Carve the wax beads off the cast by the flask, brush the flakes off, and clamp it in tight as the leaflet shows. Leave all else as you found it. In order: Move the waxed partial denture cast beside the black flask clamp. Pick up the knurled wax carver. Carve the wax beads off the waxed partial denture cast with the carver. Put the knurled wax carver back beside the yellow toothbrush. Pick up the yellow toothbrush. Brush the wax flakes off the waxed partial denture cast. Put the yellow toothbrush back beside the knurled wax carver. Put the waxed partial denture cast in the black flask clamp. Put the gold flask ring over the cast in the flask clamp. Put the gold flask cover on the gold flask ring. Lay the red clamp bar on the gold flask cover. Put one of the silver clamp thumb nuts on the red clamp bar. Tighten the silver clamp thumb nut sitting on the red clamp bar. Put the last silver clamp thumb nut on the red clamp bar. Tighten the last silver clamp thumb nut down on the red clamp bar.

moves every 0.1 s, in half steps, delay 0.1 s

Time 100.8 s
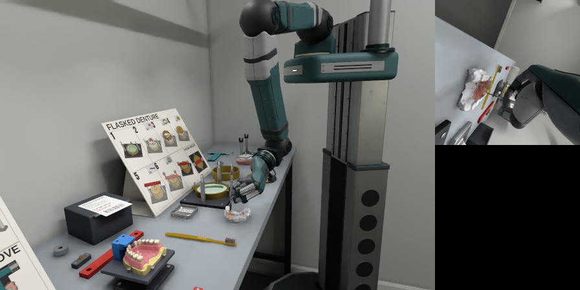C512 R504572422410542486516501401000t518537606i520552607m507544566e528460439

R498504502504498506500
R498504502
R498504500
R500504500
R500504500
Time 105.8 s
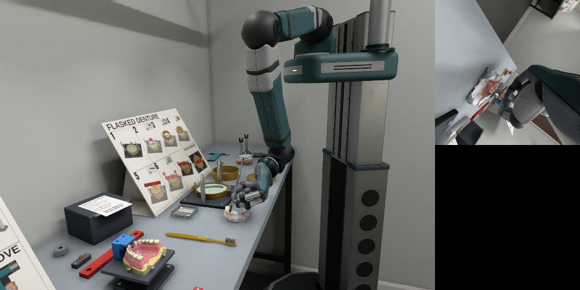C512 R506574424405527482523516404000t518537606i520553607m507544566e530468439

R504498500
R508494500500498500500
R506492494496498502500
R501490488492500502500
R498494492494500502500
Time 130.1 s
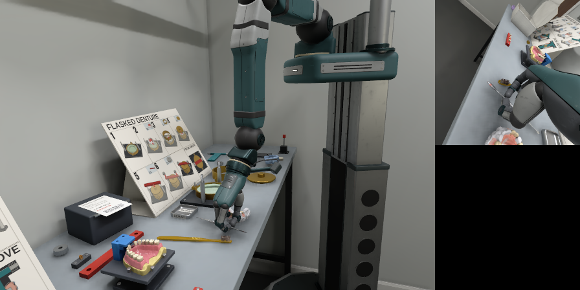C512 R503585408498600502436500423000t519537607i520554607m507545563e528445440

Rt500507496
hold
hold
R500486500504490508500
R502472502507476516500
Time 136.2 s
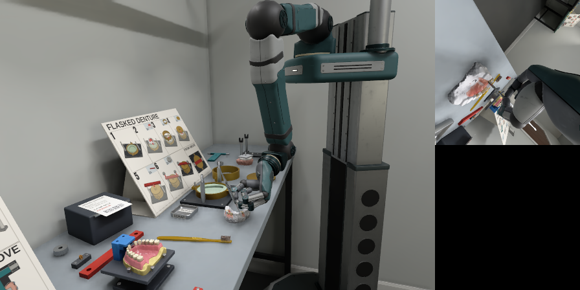C512 R506572417405523477529526408000t518538606i519555608m507543567e532463436

hold
hold
hold
R498496500498502498500t500503498i501497498
R494494500m500501499
R496496498i501496498m500501498
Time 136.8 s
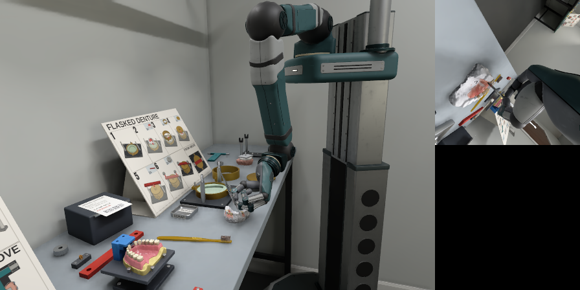C512 R506572417406524478528525407000t518538606i519555608m507544567e532463436

R500500496
R504500498
R506500502500500500500
R508500504
R508500506
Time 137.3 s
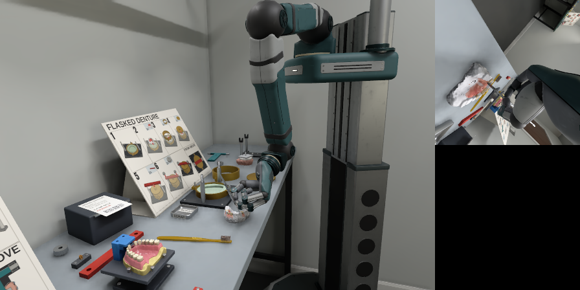C512 R506572417406524477529525407000t518537606i519554608m507544565e532463436

R508500506504498504500
R510500507506496508500
R508500506504496506500
R506500506
R504500506
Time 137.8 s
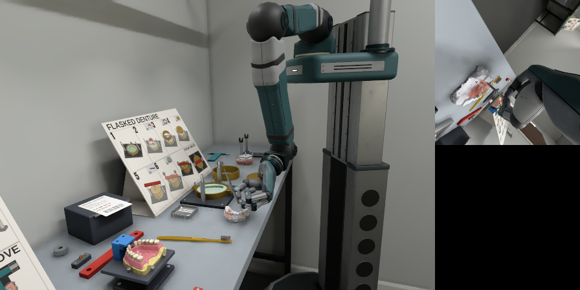C512 R509572419405521476530528409000t518537606i519554608m507544565e533464436

hold
R498500500
R496500496
R496498492
R496498492
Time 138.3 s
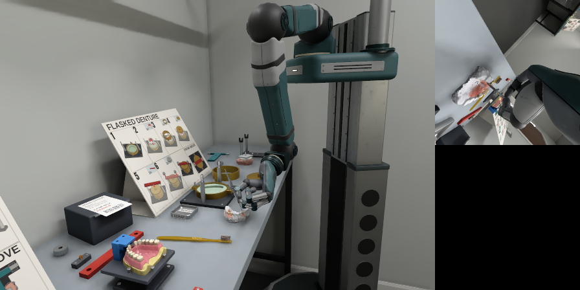C512 R508572419405521476530528409000t518537606i519554608m507544565e533464435

R492500492496502496500
R490500493494504492500
R490500493496504494500
R492500496
R494500496
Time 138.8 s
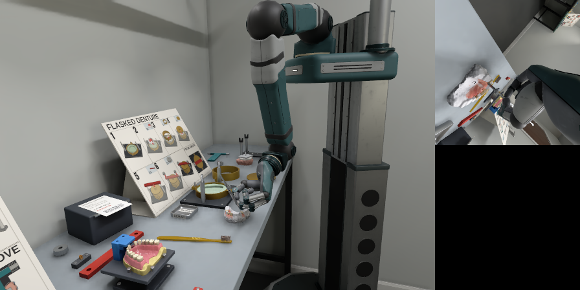C512 R506572417406524477529525407000t518537606i519554608m507544565e532463436

R496498498
R496498504500502500500
R495496512498504500500
R493494510492504504500
R494492504488502505500
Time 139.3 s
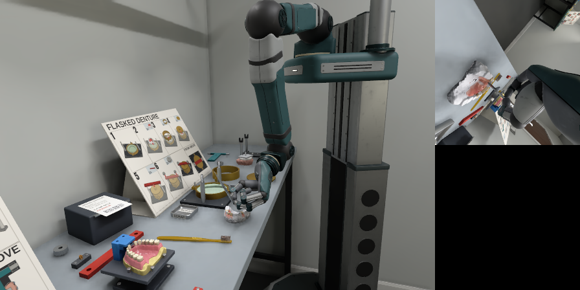C512 R505571418405524478527524407000t518537606i519554608m507544565e531463437

R496494502492502506500
hold
hold
hold
R498500502490504491500
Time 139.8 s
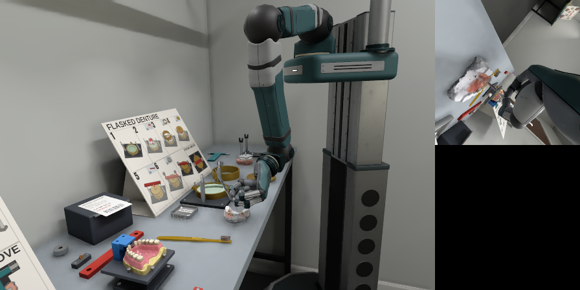C512 R504570418404520478526520405000t518537606i519554608m507544565e531465437

R496502506481510485500
R493502510479512483500
R493502510479510483500
R494504508479510483500
R496504508481510483500
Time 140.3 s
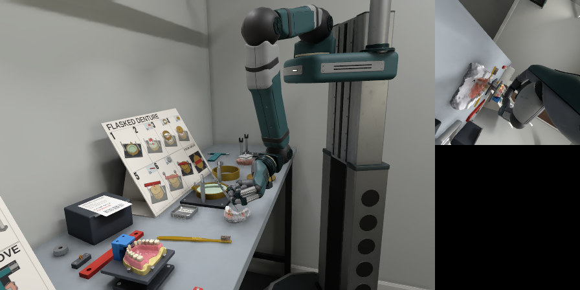C512 R503571420407531482518498402000t518537606i519554608m507544565e529466439

R498502506487506489500
hold
hold
hold
R500502500
R502504498
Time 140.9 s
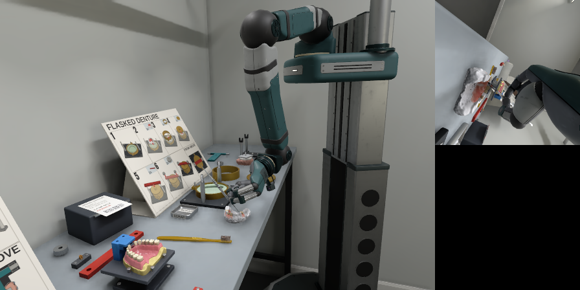C512 R503572421408534483515492401000t518537606i519554608m507544565e529467439

hold
R502502498
hold
R500502500
R500504500
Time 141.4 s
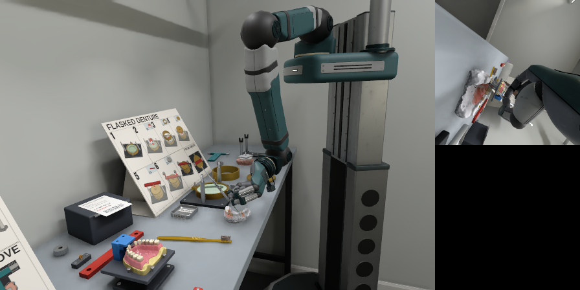C512 R503572420408534483516492402000t518537606i519554608m507544565e529468439

hold
R498500504t501503499i500496497m500500499
R496496506502502502500
R498494500510498507500
R504496494517492511500
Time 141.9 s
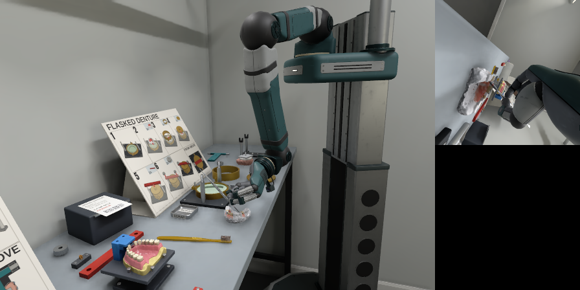C512 R502572421407533483516495401000t518537607i519554607m507544564e529467439

R508496492519490513500
R508498492519490513500t500503498i500499500
R506498492521490515500t499504498i500498500m500500499
R506498492519490513500t500504498
R506500496512494509500t500505498i500496499m500501499
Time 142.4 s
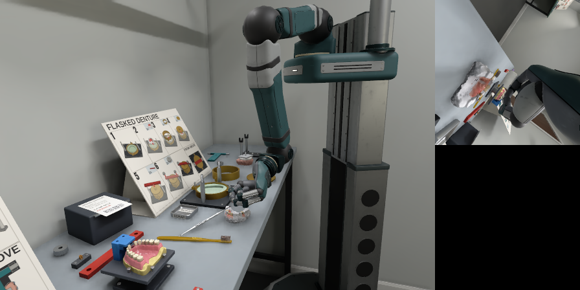C512 R504571418405524480525516404000t518540605i519551606m507544564e531465437

R502500498t501506497i501495498
Rt501506497i501495497
Rt500503499i500498499m500501498
Rt500501500i500500501
Rt500497503i499506507m500499502
Rt499484514i497521517m499497524
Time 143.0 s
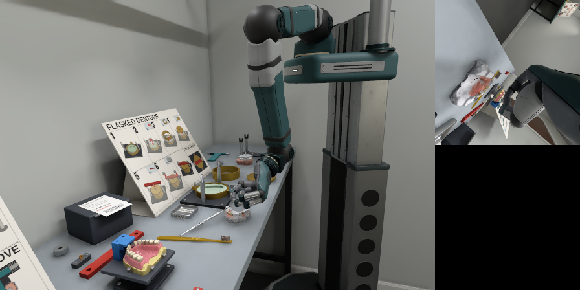C512 R504571418405523479525518405000t518540606i519552608m507546561e531465437

Rt498465519i499540518m498519553
Rt499455513i501543509m497555557
Rt499468504i503530500m498555536
Rt499484499i504512498m500536510
Rt499493498i503506498m500517499
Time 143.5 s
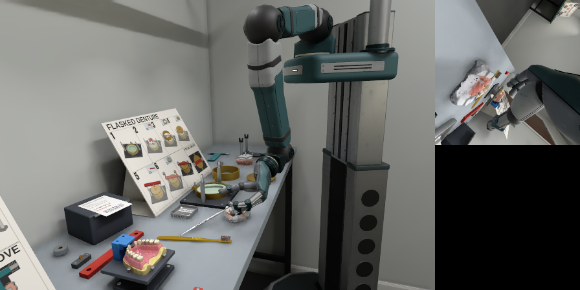C512 R504571418405523479525517405090t516493625i519602625m504593626e531465437

Rm500510499
hold
Rm500503500
R500494500502500498500t500512501i500487501m500490500
R498480500506500492500t500516501i500483501m500488500
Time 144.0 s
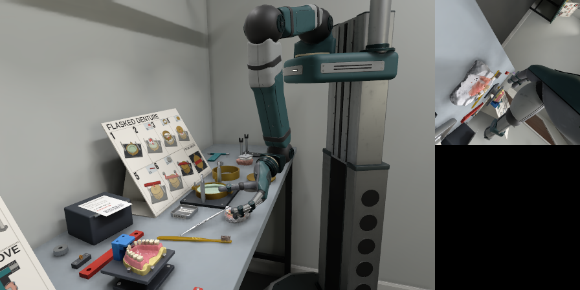C512 R504571418405523479525518405096t515489623i521605624m504605625e531464437

R496468498515502485500t500515501i500485501m500488500
R492472498526502473500t500512500i500487500m500488500
R488482495534504466500t500513500i500487500m500488500
R486486495536506462500t500513500i500488500m500488500
R486486493538506460500t500511500i500488500m500488500
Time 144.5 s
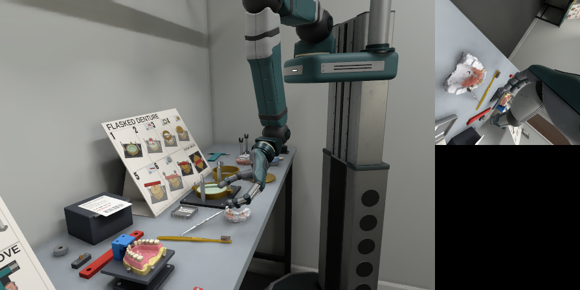C512 R503566418412546488528532409054t516512624i521579625m504584625e531440438

R488488493538506460500t500509500i500488500m500488500
R488488493538508460500t500509500i500488500m500488500
R488490493540508460500t500510500i500495500m500488500
R486490491540508460500t500509500i500495500m500495500
R486490491540508462500t500504500m500495500
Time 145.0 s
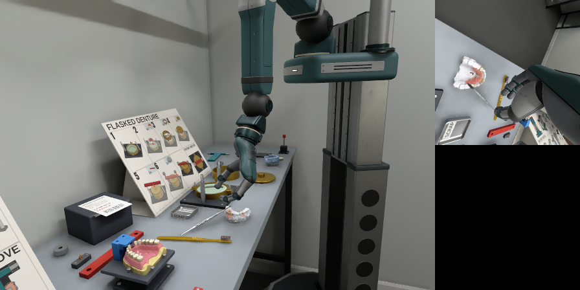C512 R500564417434573515538550422022t515528625i521564625m504565625e533423443

R486492491540508462500t500501499m500499499
R486498491540510462500t500509497i499493498m500495499
R488512493540510464500t500502500i500499500m500499500
R488534493538508466500t500507499i500496499m500498500
R490550495532506472500t500497502i500504501m500500501
